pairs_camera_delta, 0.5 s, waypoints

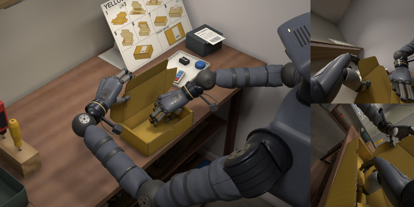R 20 65 1787, -43 63 65, -77 13 -63, 41, tips 16 18 123, 24 74 125, 6 74 125, -10 40 66, -21 39 60. L -87 -53 1634, 46 -13 88, -24 94 26, 53, tips 19 -13 124, 23 -80 125, 6 -80 125, -10 -40 66, -21 -39 59. Base. Camera 1227, 1 -76 -64

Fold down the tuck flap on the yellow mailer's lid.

R: position x=+3 y=+14 z=+11 rotation rx=-1.1 ry=+0.4 rz=-0.4 grip=+14 thumb thumb_x=+13 thumb_y=-14 thumb_z=+1 index index_x=+0 index_y=+0 index_z=+0 middle middle_x=+0 middle_y=+0 middle_z=+0 ring ring_x=+0 ring_y=+0 ring_z=+0 little little_x=-1 little_y=+0 little_z=+0 | L: position x=+5 y=+11 z=-2 rotation rx=+10.8 ry=-11.4 rz=+14.1 grip=-1 thumb thumb_x=-8 thumb_y=-1 thumb_z=+0 index index_x=+0 index_y=+0 index_z=+0 middle middle_x=+0 middle_y=+0 middle_z=+0 ring ring_x=+0 ring_y=+0 ring_z=+0 little little_x=+1 little_y=+0 little_z=-1 | base forward=+0 left=+0 turn_left=+0.0
